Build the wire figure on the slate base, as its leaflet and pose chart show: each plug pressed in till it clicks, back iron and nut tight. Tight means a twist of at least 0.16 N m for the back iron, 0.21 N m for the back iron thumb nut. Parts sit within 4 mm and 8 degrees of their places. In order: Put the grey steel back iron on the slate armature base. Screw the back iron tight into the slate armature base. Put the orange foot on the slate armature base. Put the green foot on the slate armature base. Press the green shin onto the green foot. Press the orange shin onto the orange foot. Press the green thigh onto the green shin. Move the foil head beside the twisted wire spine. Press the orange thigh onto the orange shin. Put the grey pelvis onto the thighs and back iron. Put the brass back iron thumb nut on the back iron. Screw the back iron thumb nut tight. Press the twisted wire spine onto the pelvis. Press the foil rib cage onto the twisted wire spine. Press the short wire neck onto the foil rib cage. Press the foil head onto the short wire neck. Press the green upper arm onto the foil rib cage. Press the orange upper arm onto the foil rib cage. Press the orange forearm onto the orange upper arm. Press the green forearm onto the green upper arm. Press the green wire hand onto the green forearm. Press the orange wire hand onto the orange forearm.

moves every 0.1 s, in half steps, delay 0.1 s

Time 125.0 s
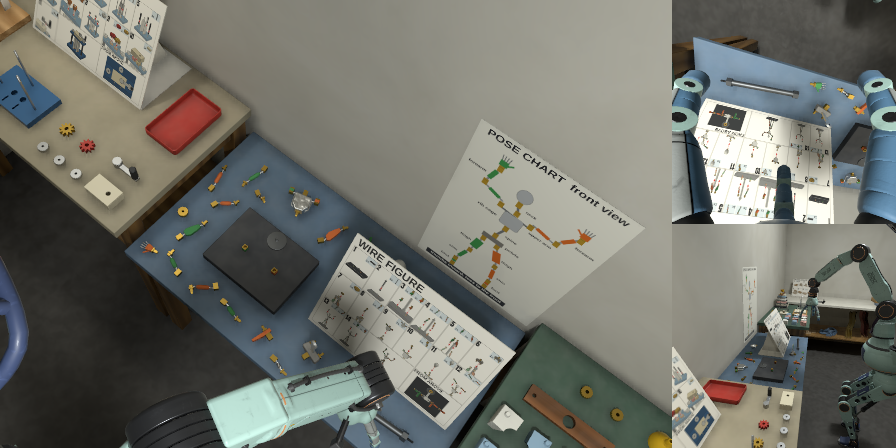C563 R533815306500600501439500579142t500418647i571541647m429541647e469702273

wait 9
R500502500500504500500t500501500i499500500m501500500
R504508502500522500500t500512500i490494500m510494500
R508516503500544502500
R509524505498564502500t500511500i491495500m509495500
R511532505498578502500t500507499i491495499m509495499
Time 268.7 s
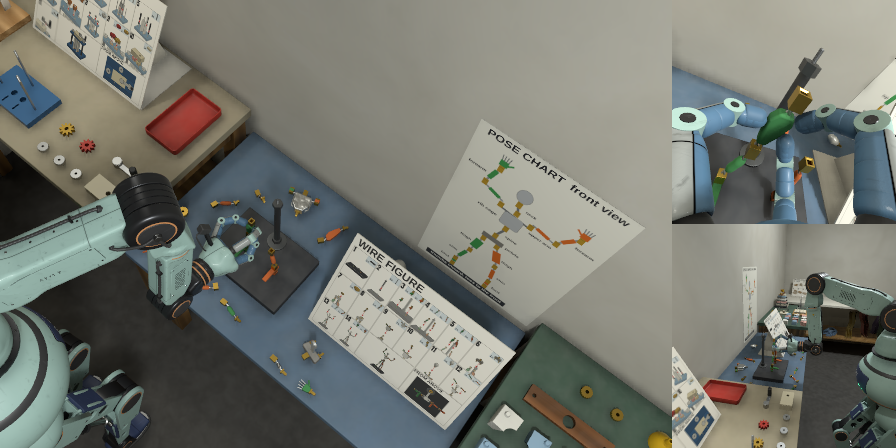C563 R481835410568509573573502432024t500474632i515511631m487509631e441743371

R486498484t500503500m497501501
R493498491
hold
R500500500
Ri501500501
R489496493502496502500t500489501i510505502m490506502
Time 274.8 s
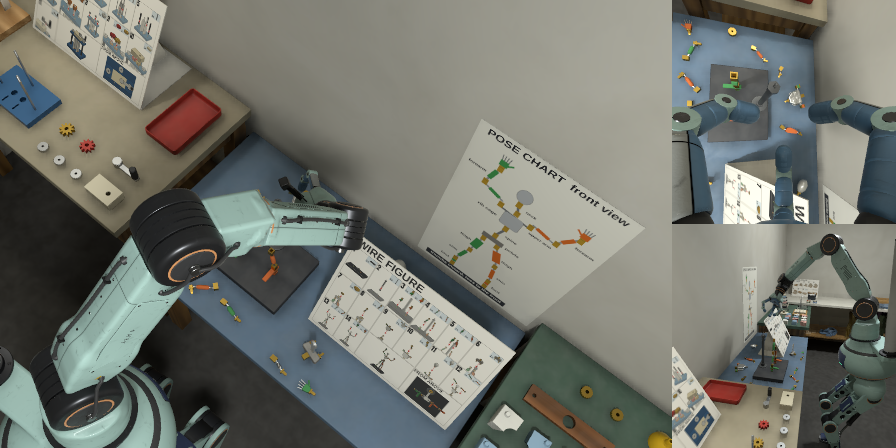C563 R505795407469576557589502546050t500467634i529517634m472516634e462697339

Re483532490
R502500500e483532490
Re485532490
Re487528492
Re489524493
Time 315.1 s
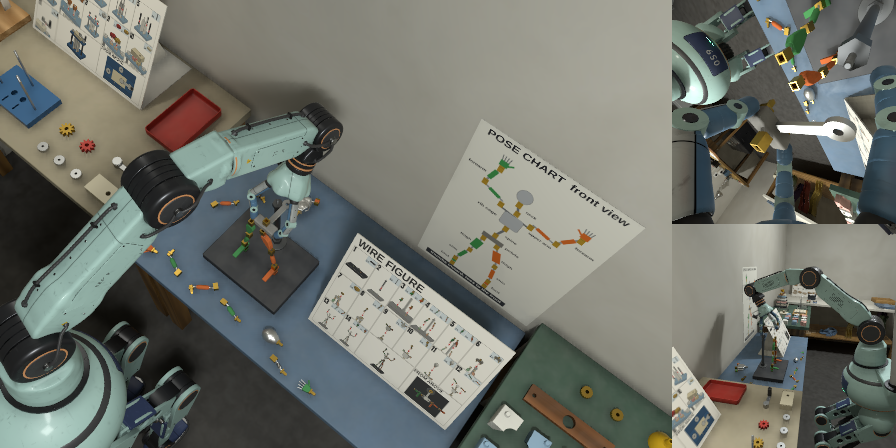C563 R490812406466584458594529483094t500465645i578545643m466520647e446737379

hold
hold
hold
R493504509
R486510519502502498500
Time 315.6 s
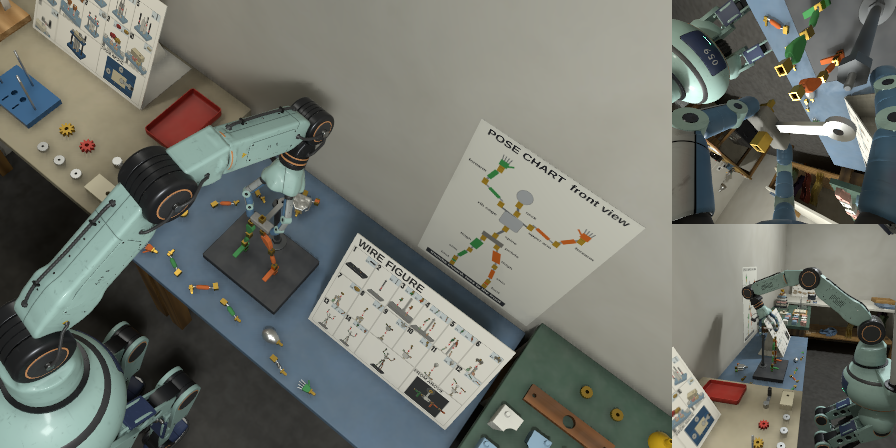C563 R488813408468584455595527483094t500465645i578545643m466520647e444737381

R485512522
R488512519504502498500
R493510511
R498506502
R500504500
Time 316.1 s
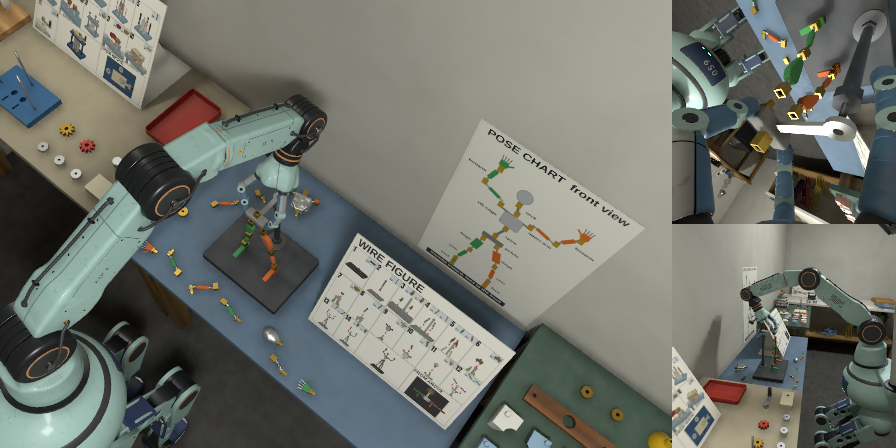C563 R485816412468585458595526482094t500465645i578545643m466520647e443737383

hold
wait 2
R500502500
R500506500498500500500
R500508500
R500510500
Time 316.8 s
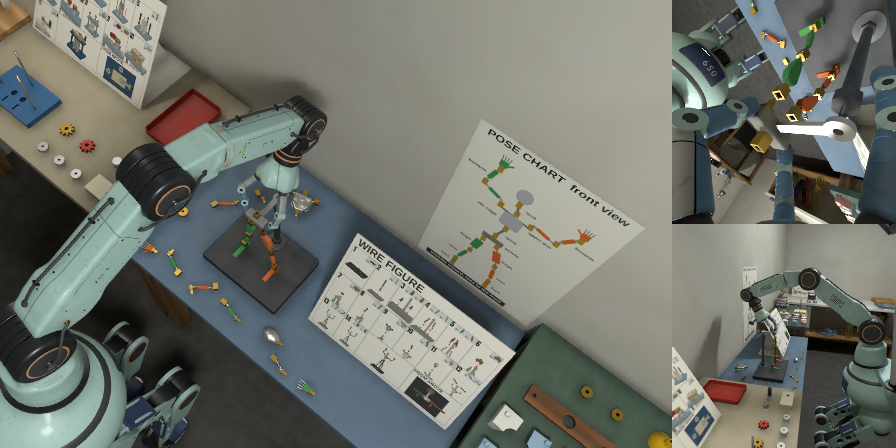C563 R485817412468585457595526482094t500465645i578545643m466520647e443738383

R500512498
R500512498
R500510500
R500510500
R500510500
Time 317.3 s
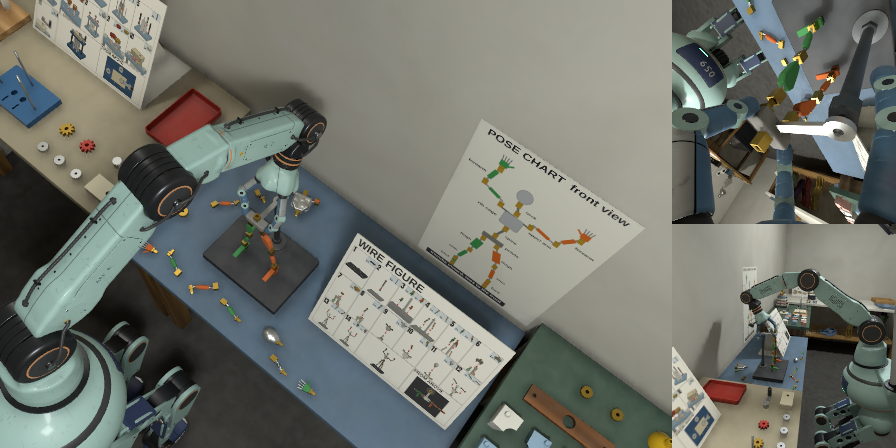C563 R485820411468585457595526482094t500465645i578545643m466520647e444739383

R500508500
R500508500
R500506500
R500504500
hold
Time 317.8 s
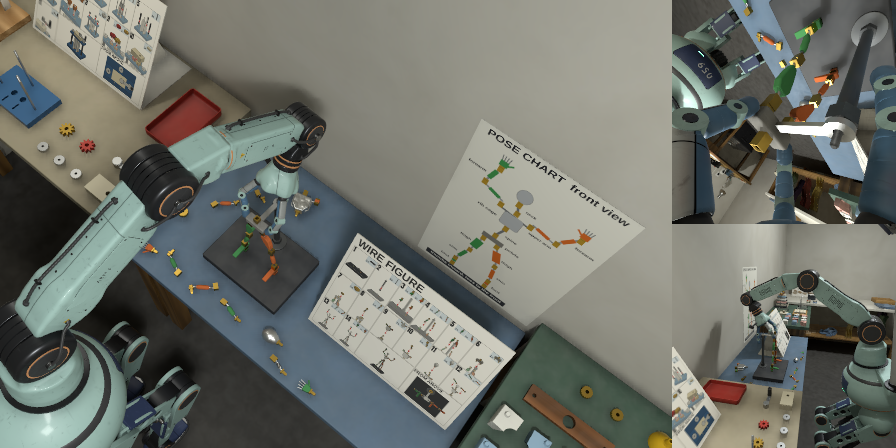C563 R485822411468585457595526482094t500465645i578545643m466520647e444740384

hold
Rt500493500m498501500
Rt500488500m496502500
Rt500486500m495503500
Rt500492500
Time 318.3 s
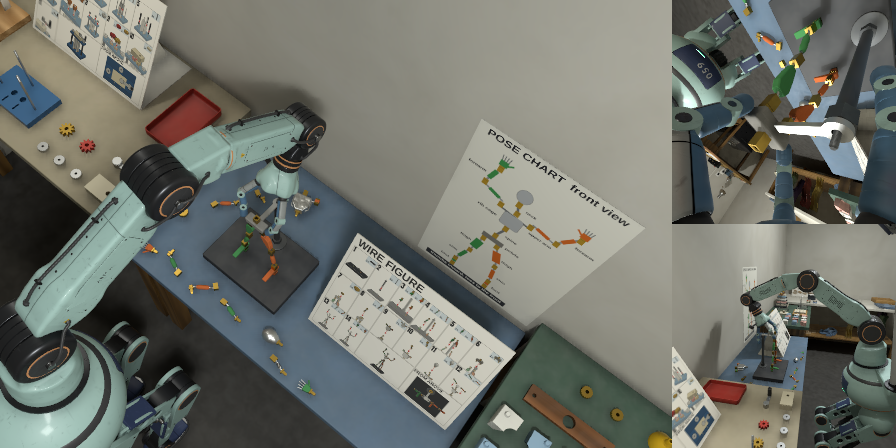C563 R485823411469585457595526482101t500457645i578545643m464521647e444740384

Rt500501500m499500500
Rt500505501m501499500
Rt500505501
hold
hold
hold
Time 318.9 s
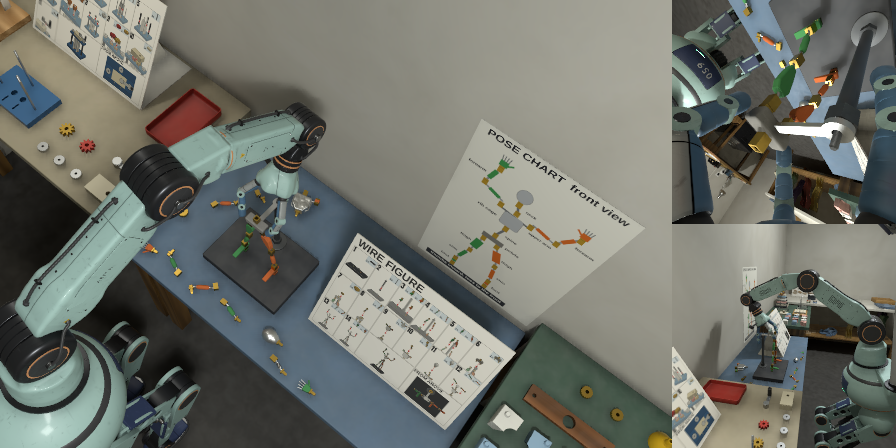C563 R485823411468585457595526482102t500457646i578545643m463522647e444740384

R505488507
R509476513
R510470515
R510472515
R507484509
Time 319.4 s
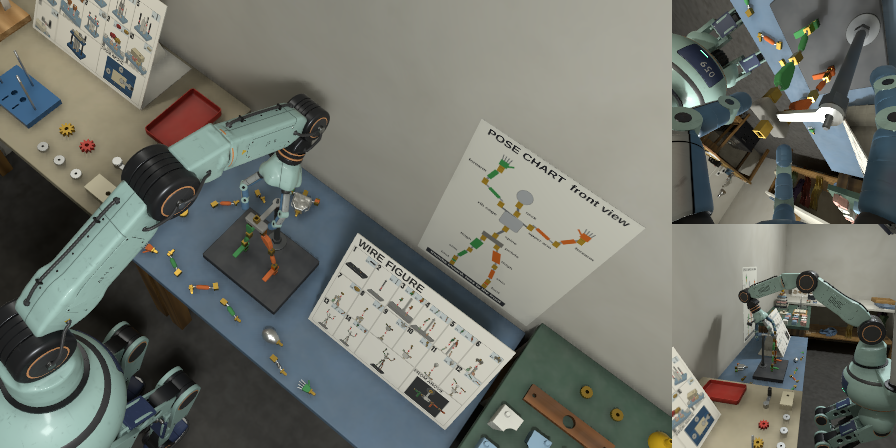C563 R487817414469585457595526482102t500457646i578545643m463522647e445742385

hold
hold
Rt500486500i495497502m489506500
Rt500483500i496498501m488507500
Ri494497502m488507500
Ri494497502m492505499
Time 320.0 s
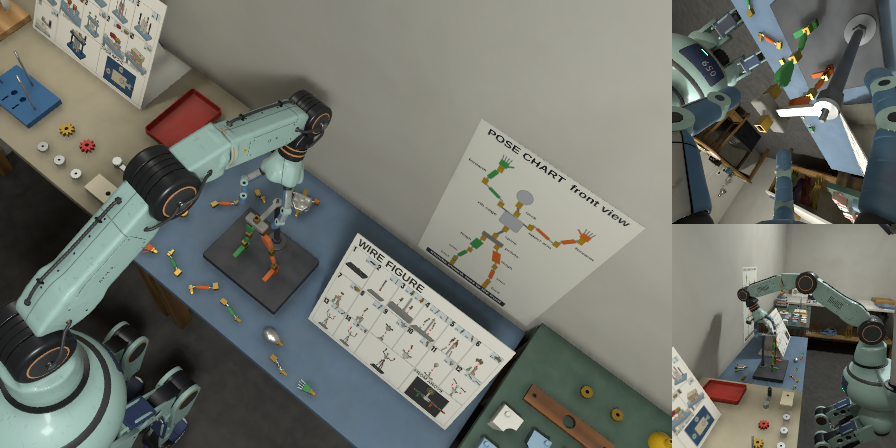C563 R487816415468585457595526482114t500444646i574542645m454527647e445742385

Ri493497502
Ri494497502m498501500
Ri495497501
Ri495497501
Rt500501500i495497501
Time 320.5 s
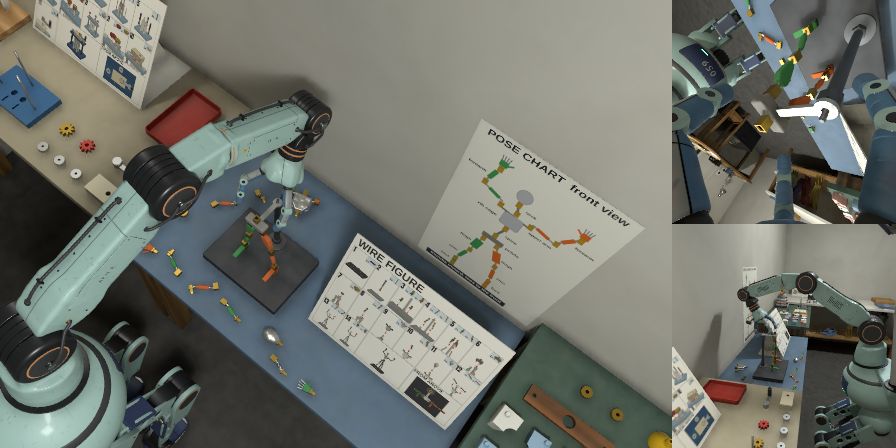C563 R487816415468585457595526482114t500440646i565538647m448530647e445742385

Ri495497500
Ri496497500
Ri496498500
R497498506502496500500t500501500i498499499m505497500
R482494530510480501500t500508500i492495499m510494500
R461490556520460504500i492495499m510494500
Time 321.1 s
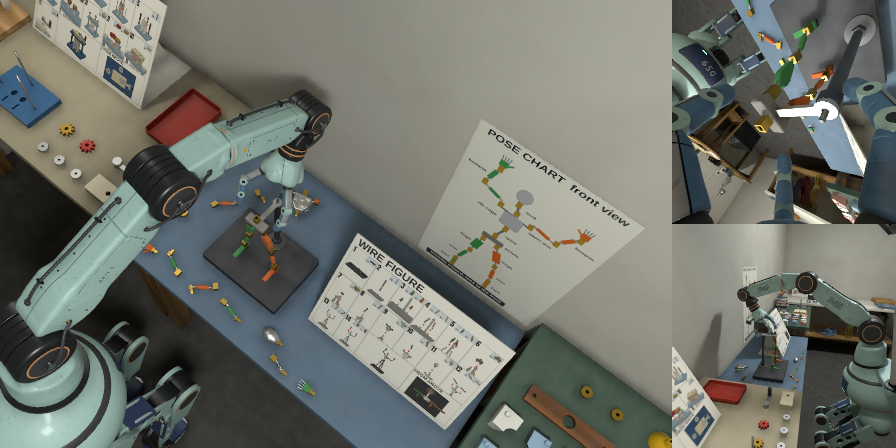C563 R487816415469585457595526483108t500441646i559534647m449529647e445742385

R434490571527442513500t500507500i491495499m510494499
R411494570534434522500t500504500i490494500m510494494
R398510547538434535500t500504500i489494500m510494490
R397526520539436545500t500504500i489494500m512494487
R416544509542434541500t500509496i489494496m510494491
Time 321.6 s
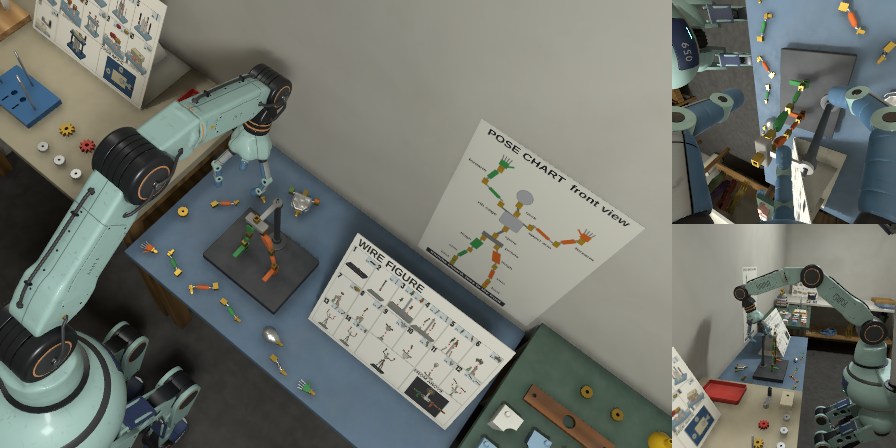C563 R469816431475591467584538539079t500450646i546526646m466520642e433733387

R439556507545430533500t500512492i490494492m504498495
R459562507545428525500t500511490i488493487m503498498
R469564511546426517500t500513490i490494490m503499500
R469566511549424512500t500510494i492495494m503499500
R467564508547424509500t500507496i497498498m502499500
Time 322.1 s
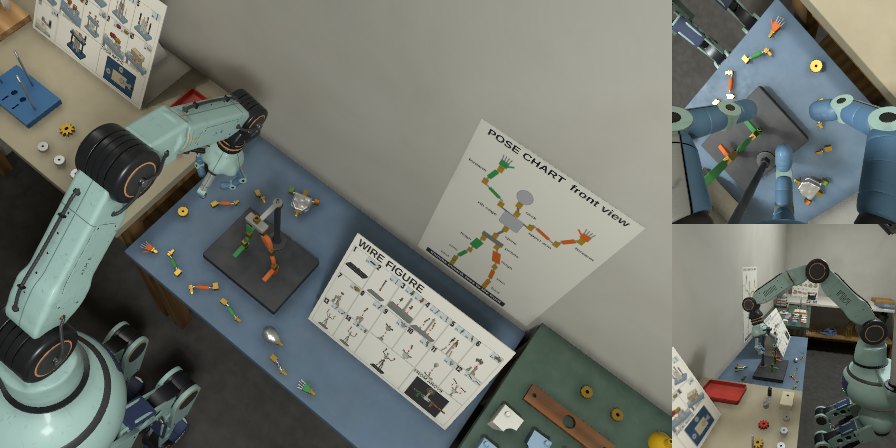C563 R453831434466593483527527593048t500466636i528516635m475515633e429728385

R465566506548422505500t500503499
R465566506546424501500t500496504i495497497m505497498
R465564506543424495500t500493504i499499500m500499500
R465564506541422491500t500499499i499500500m499500500
R467556506538428488500t500503497
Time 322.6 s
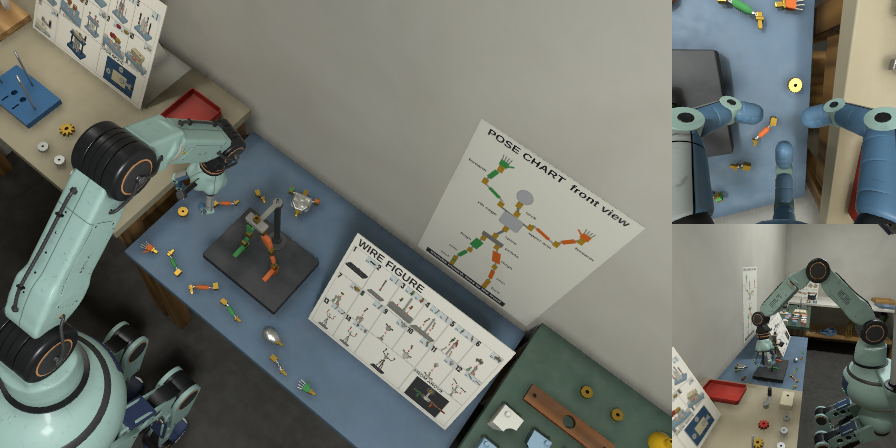C563 R443849437470595500457486589039t500469636i522513632m479512632e428728386

R473550503530436485500
R480538502522450486500t500503499m501500500
R482530502517460490500m500501500
R490518501511478493500
hold
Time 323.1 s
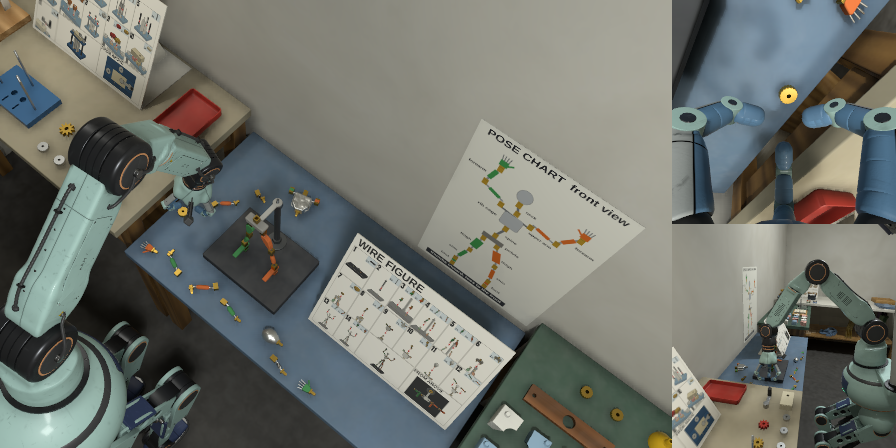C563 R437862439479597511415476547038t500472633i523514632m477514632e426729389

R500500500500500500500
hold
hold
Rt500510500i495497502m505497502
Rt500505506
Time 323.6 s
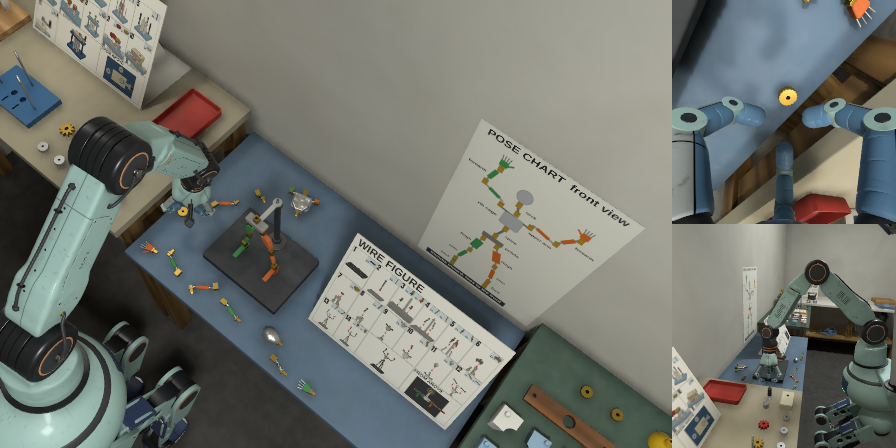C563 R437862439479597512414476546039t500473633i523514633m477514632e426729389

Rt500511500
Rt500515494i495497502m505497502
Rt500515494i495497502m505497502
Rt500514493i497498502
Rt500514491i499499502m501499502
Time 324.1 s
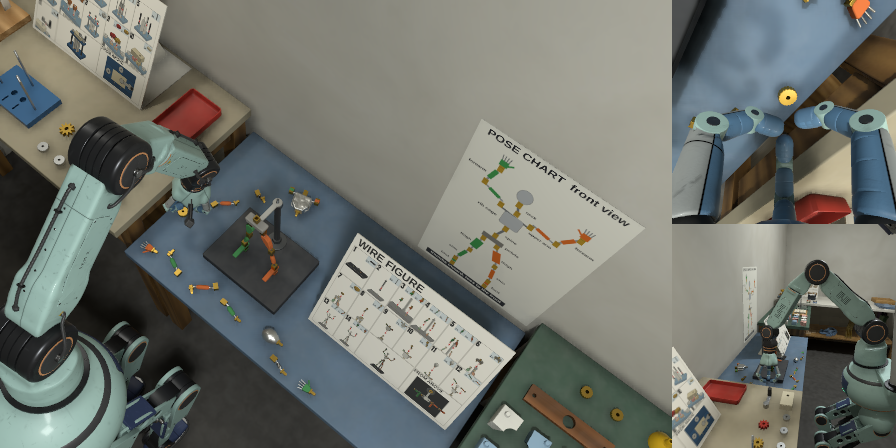C563 R437862439479597512414476546012t500494630i515509636m484510636e426729389

Rt500513491i501501503m499500503
Rt500513490i502501503m498501503
Rt500512489i502501503m498501503
Rt500511489i503501503m497501503
Rt500510490i503501503m497501503
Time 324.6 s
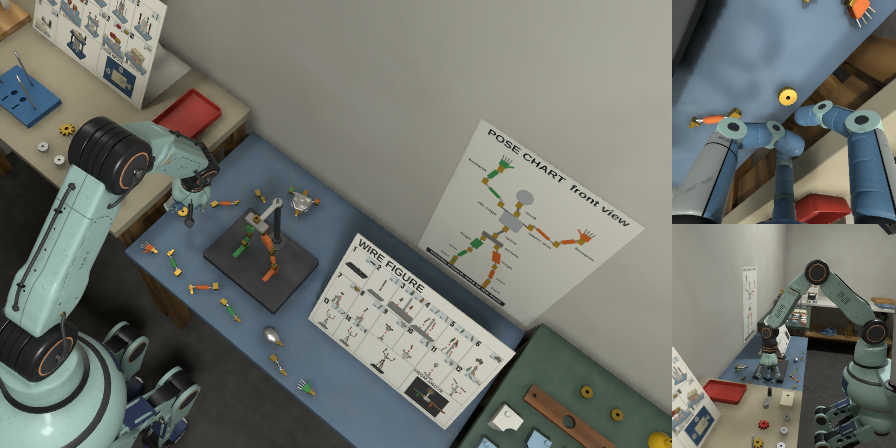C563 R437862439479597512414476546021t500514614i518510641m482511640e426729389

R500502500t500509491i503502503m497501503
R496518502t500509491i503502503m497502503
R494534503t500508491i503502503m497502503
R491544505i503502503m497502503
R492544503t500503497i503502502m497502502
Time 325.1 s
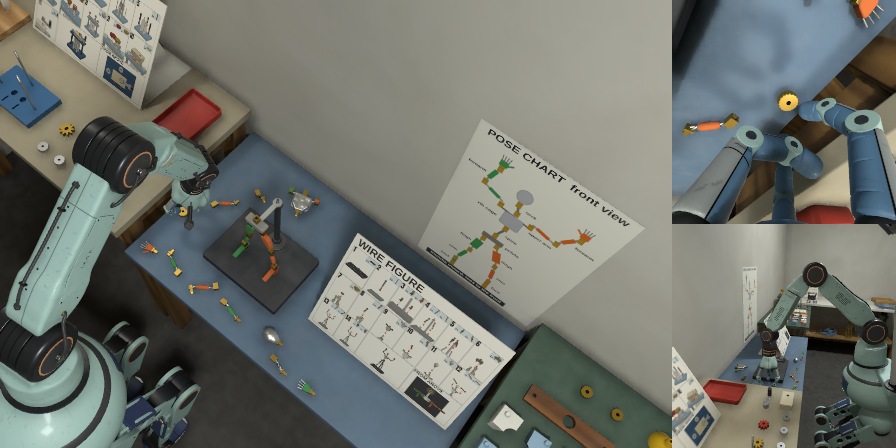C563 R436867439479597511414476546036t500526602i522513645m478513645e426732391

R494540503t500501501
R496536504
R498530502t500501502
R498520500
R498510500
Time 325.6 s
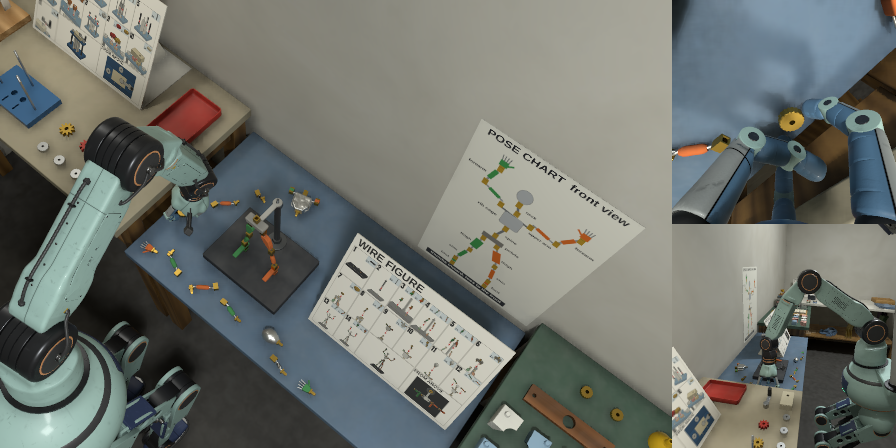C563 R434877440479597511414476546041t500528602i525514646m475514646e428739396

hold
hold
hold
R502502500
R502504500
hold
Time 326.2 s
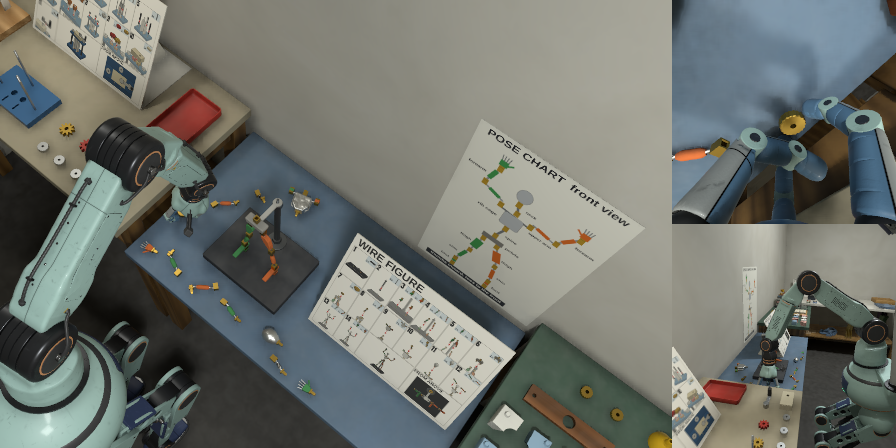C563 R434878440479597512414476546041t500529602i525514646m475514646e428740397

hold
hold
Ri494496500m506497500
hold
Rm506497500
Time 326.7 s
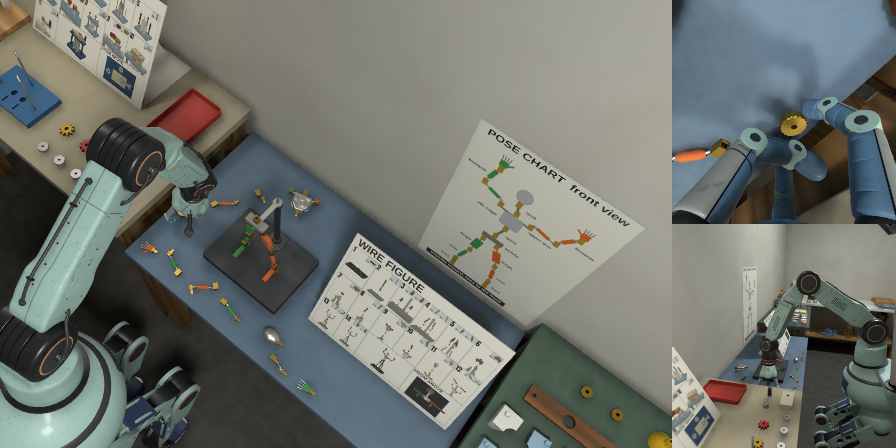C563 R434878440479597512414476546038t500529602i523513646m477513646e429740397

hold
Ri497499500m504498500
Ri495498500m505497500
Ri493498500m506496500
Ri492498499m507496499
R500502500i491498498m508496498
Ri491498496m509496496
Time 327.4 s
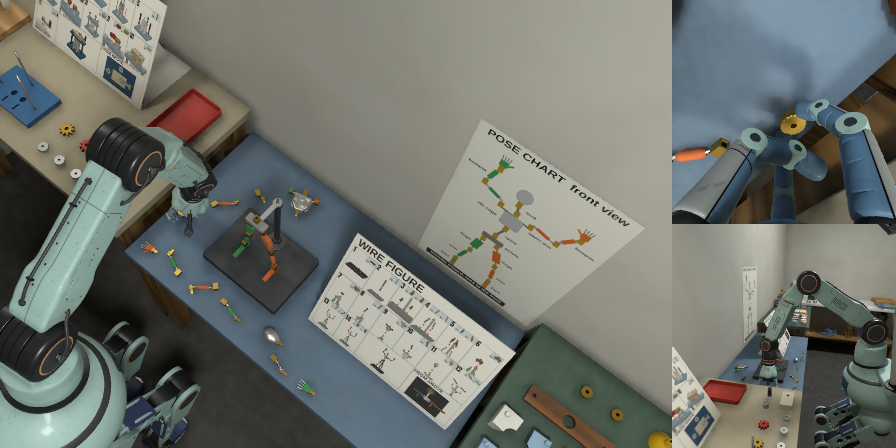C563 R434878440479597512414476546032t500529602i519510648m481510648e428740397

hold
hold
R500498500
R502494498
R509494495
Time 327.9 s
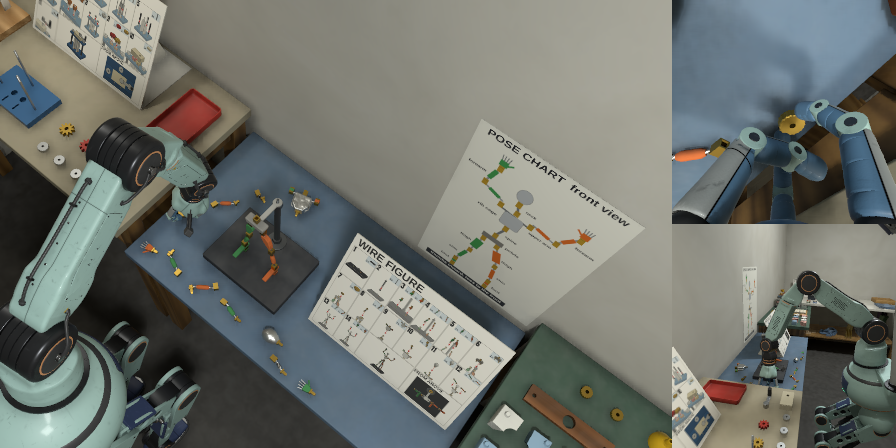C563 R434878440479597512414476546031t500529602i519510647m481508647e428740397

R519494490
R530496485
R536498482
R537500480
R535502480
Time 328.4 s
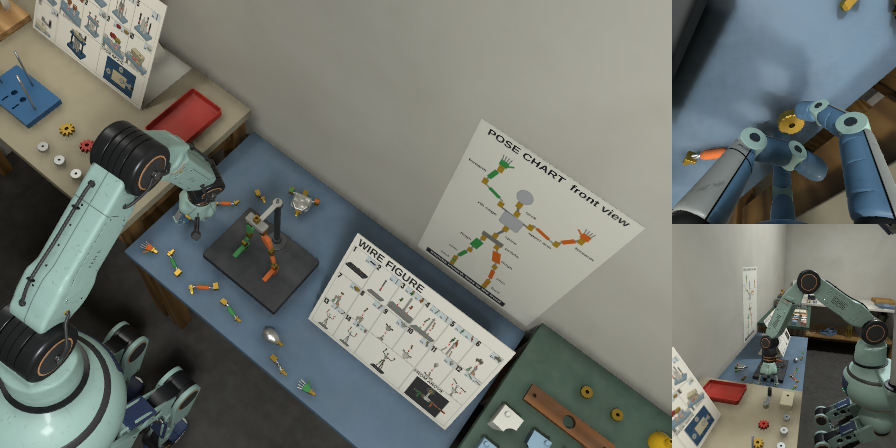C563 R441877436479597512414476546031t500529602i518510647m481508647e432740394

R526504485
R517504490
R509504495
hold
R500502500
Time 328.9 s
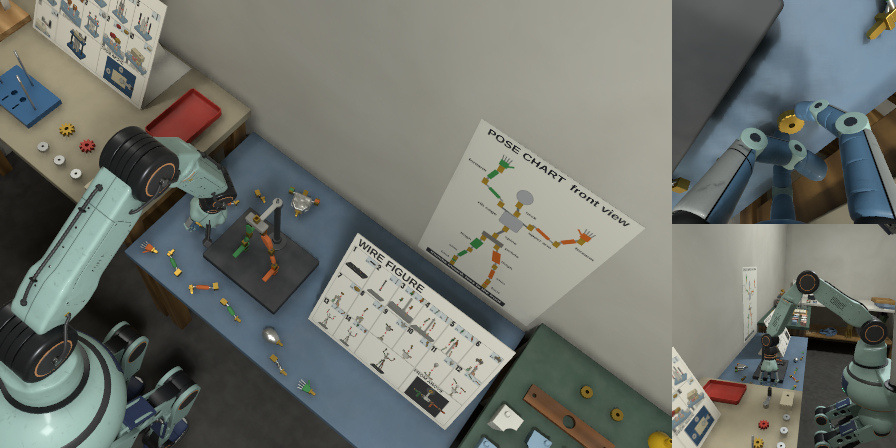C563 R446877433479597512414476546031t500529602i518510647m481508647e435740393

hold
hold
hold
Ri506504500m493504500
Ri505503499m495503499
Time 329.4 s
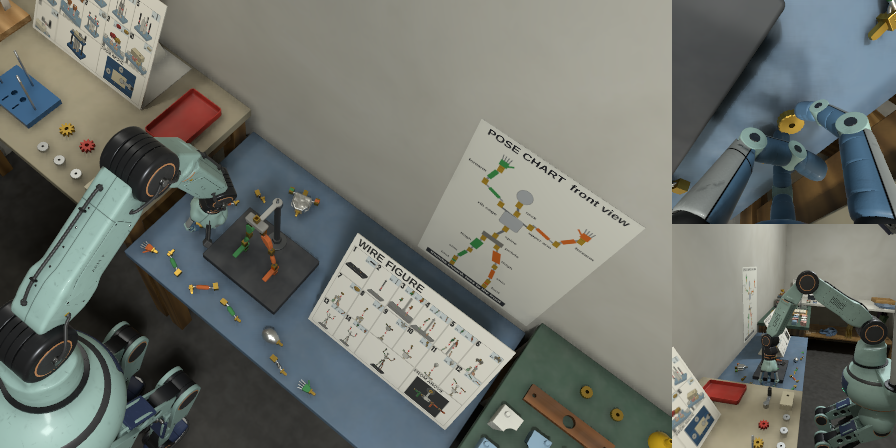C563 R446878433479597512414476546031t500529602i518510647m481508647e435740393

Ri505503499m495503499
Ri505503500m496503500
Ri502501500m498503500
Rm500503500
hold
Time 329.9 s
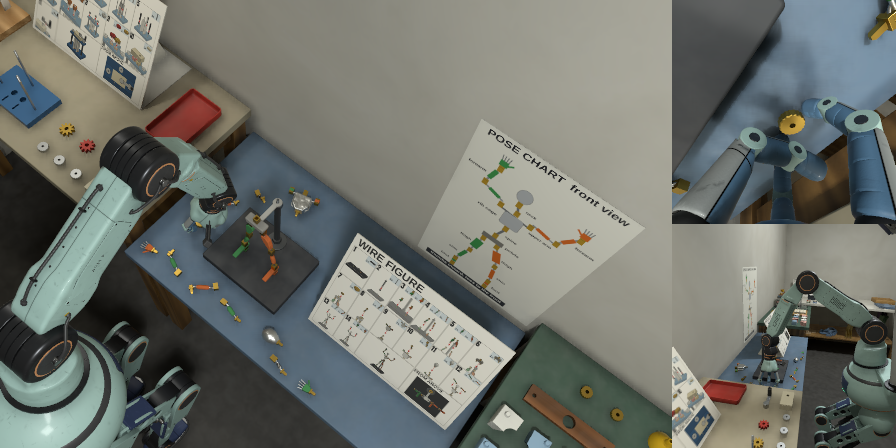C563 R446878433479597512414476546041t500529602i525514647m475512647e435740393

hold
hold
R500492500
R500484500
R500472500
